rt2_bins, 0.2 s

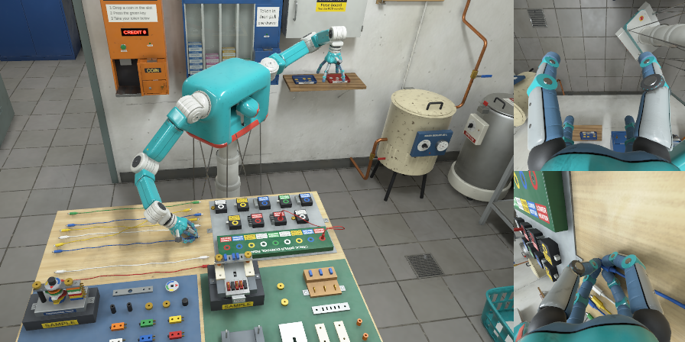R 266 -548 17, 42 52 -75, -88 2 -48, 7, tips 0 -6 124, 14 0 122, 0 14 121, -6 0 124. L 327 426 425, 0 0 -100, 0 -100 0, 126, tips 0 73 123, 73 0 123, 0 -73 123, -73 0 123. Base. Camera 1132 -1393 1267, -45 66 -60, 81 59 4

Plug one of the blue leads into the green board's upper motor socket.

0 128 128 128 128 128 128 255 128 140 113 113 128 108 128 113 108 141 128 104 128 128 128 128 128 128 0 128 128 128 128 128 128 128 128 128 128 128 128 128 128 128
